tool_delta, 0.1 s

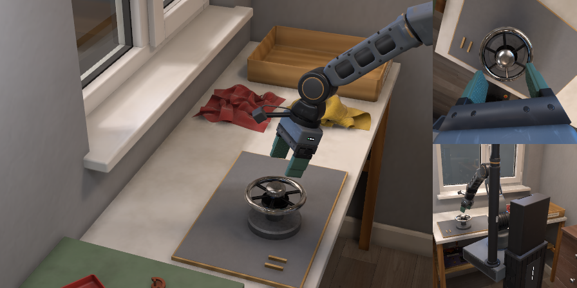R 149 842 1275, -31 94 -10, -33 -1 94, 70. Base. Camera 1018, 0 53 85, 100 1 0

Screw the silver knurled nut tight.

R494501481500519500500 B500500500
